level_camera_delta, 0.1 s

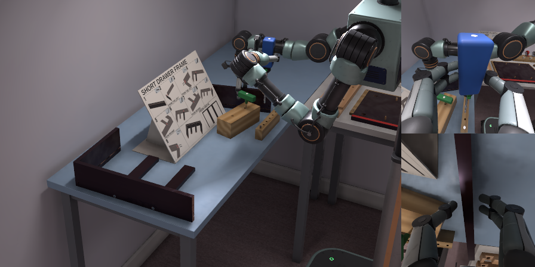R 170 1195 2362, 0 100 0, 25 0 97, 39, tips 0 -29 146, 12 27 146, -12 28 147. L 247 926 2144, 43 23 87, 90 -1 -44, 35, tips 0 29 146, 12 -23 144, -12 -23 144. Base. Camera 1270, 0 51 86, 100 0 0

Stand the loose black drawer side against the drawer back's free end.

R500500500500500500495t500504500i500496500m500496500 L500499500500500500485t500460482i500532484m500533483 B500500500
